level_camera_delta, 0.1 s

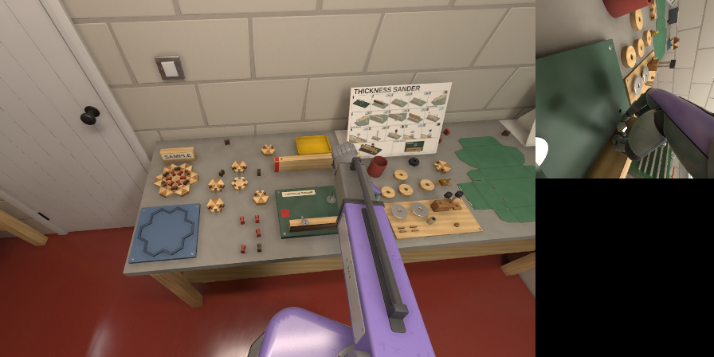R 345 782 451, -8 76 -65, 98 17 9, 10, tips 14 27 122, 16 72 123, 7 32 74, -8 30 69, -18 31 61. Base. Camera 829, 0 80 60, 100 0 0

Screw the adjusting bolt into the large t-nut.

R500501500501501508503t500499500i499499500m499504513r499502509l500502509 B500500500
